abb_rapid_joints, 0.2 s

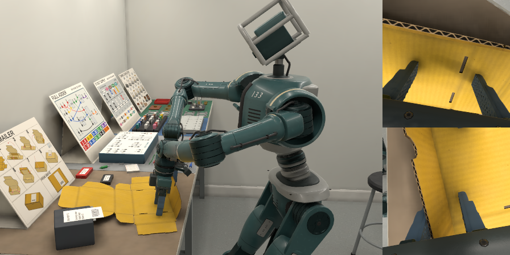R joints 90 43 -116 115 -104 49 -16, 407 -105 26, 12 29 -95, 99 1 13, 36. L joints 81 22 -103 97 -110 73 -100, 455 47 16, 17 0 -99, 1 100 0, 80. Torso joints 399. Base. Camera 554 1407 656, -15 -96 -25, -99 16 0
T_ROB_R: MoveAbsJ [90.0,42.6,-115.5,114.8,-104.3,48.6,-15.7], vmax, fine, tool0;
T_ROB_R: g_MoveTo 36.0;
T_ROB_L: MoveAbsJ [81.4,21.6,-103.5,97.1,-110.4,72.7,-99.7], vmax, fine, tool0;
T_ROB_L: g_MoveTo 80.1;
Set_torso [399.1];
Set_base [0.0,0.0,0.0];

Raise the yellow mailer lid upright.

T_ROB_R: MoveAbsJ [94.6,47.0,-113.6,119.4,-99.5,52.5,-17.8], vmax, fine, tool0;
T_ROB_L: MoveAbsJ [80.4,21.3,-104.1,96.1,-111.0,71.7,-100.0], vmax, fine, tool0;
T_ROB_L: g_MoveTo 80.2;
